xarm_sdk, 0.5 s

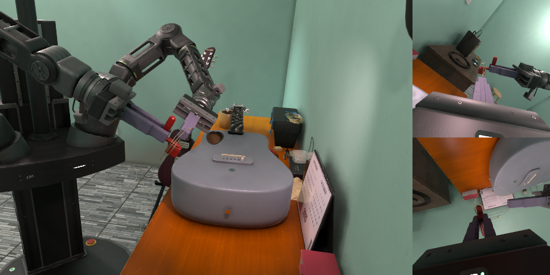R 568 141 1036, 59 65 -48, -73 68 2, 13. L 514 227 1007, 67 -73 -13, -60 -64 49, 0. Camera 1132 -165 1265, -75 56 -34, 58 81 4
right.set_servo_cartesian([567.6, 141.0, 1036.5, 177.3, 61.1, -135.2])
right.set_gripper_position(103)
left.set_servo_cartesian([514.0, 226.9, 1006.7, 104.8, -59.5, 29.9])
left.set_gripper_position(0)

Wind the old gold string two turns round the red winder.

right.set_servo_cartesian([569.6, 138.6, 1032.9, 215.4, 63.8, -94.3])
right.set_gripper_position(0)
left.set_servo_cartesian([526.5, 219.3, 1010.0, 110.3, -67.3, 25.1])
left.set_gripper_position(1)
